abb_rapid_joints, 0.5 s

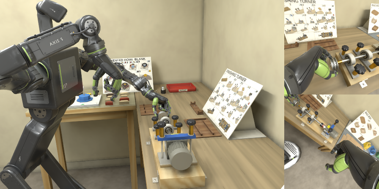R joints 127 68 -99 111 104 -94 27, 386 -300 1168, -33 -10 -94, 90 27 -34, 26, tips 15 18 124, 15 75 126, 7 44 74, -10 40 66, -22 39 60. L joints 46 58 -65 112 33 -41 94, 517 166 914, 17 -60 -78, -96 -26 -1, 29, tips 14 -16 124, 15 -75 125, 6 -45 63, -10 -43 56, -22 -42 50. Torso joints 450. Base. Camera 677 -1043 1407, -21 93 -29, 98 20 -5
T_ROB_R: MoveAbsJ [126.7,68.0,-98.7,110.9,104.1,-93.5,27.0], vmax, fine, tool0;
T_ROB_R: g_MoveTo 26.2;
T_ROB_R: Set_thumb [15.0,18.4,124.2];
T_ROB_R: Set_index [14.8,75.4,125.8];
T_ROB_R: Set_middle [6.6,43.9,73.9];
T_ROB_R: Set_ring [-9.8,40.0,65.8];
T_ROB_R: Set_little [-21.5,38.8,59.6];
T_ROB_L: MoveAbsJ [45.8,58.1,-64.8,112.3,33.3,-41.4,94.1], vmax, fine, tool0;
T_ROB_L: g_MoveTo 28.5;
T_ROB_L: Set_thumb [14.3,-16.1,124.4];
T_ROB_L: Set_index [14.8,-74.7,125.0];
T_ROB_L: Set_middle [6.3,-44.6,62.8];
T_ROB_L: Set_ring [-9.9,-43.2,55.7];
T_ROB_L: Set_little [-21.9,-41.6,50.4];
Set_torso [450.1];
Set_base [0.0,0.0,0.0];

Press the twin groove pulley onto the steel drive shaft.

T_ROB_R: Set_thumb [15.2,18.5,124.2];
T_ROB_R: Set_index [14.8,75.2,125.8];
T_ROB_R: Set_middle [6.6,43.8,73.5];
T_ROB_R: Set_ring [-9.8,40.0,65.5];
T_ROB_R: Set_little [-21.4,38.8,59.6];
T_ROB_L: MoveAbsJ [46.0,55.9,-64.8,111.4,32.5,-42.4,94.4], vmax, fine, tool0;
T_ROB_L: g_MoveTo 13.6;
T_ROB_L: Set_thumb [16.5,-37.8,120.3];
T_ROB_L: Set_index [17.1,-55.4,120.9];
T_ROB_L: Set_middle [6.3,-44.2,62.9];
T_ROB_L: Set_ring [-10.2,-42.6,56.0];
T_ROB_L: Set_little [-21.5,-41.6,50.3];
Set_base [0.1,-0.2,0.0];
